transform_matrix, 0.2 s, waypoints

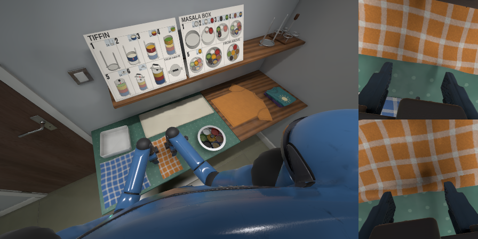R 419 -60 64, -1 7 -100, 99 15 0, 70. L 400 61 69, 2 -9 -100, -99 -15 0, 70. Base. Camera 97 -20 910, 54 -16 -83, -28 -96 0
right matrix: -0.148 0.989 -0.011 0.419 0.987 0.148 0.067 -0.060 0.068 -0.001 -0.998 0.064; gripper: 0.070
left matrix: 0.145 -0.989 0.016 0.400 -0.985 -0.146 -0.093 0.061 0.094 -0.002 -0.996 0.069; gripper: 0.070
base: 0.000 0.000 0.000

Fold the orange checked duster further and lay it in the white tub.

right matrix: -0.148 0.989 0.002 0.421 0.989 0.148 0.018 -0.042 0.018 0.005 -1.000 0.023
left matrix: 0.150 -0.989 0.012 0.405 -0.984 -0.150 -0.100 0.042 0.100 0.003 -0.995 0.042
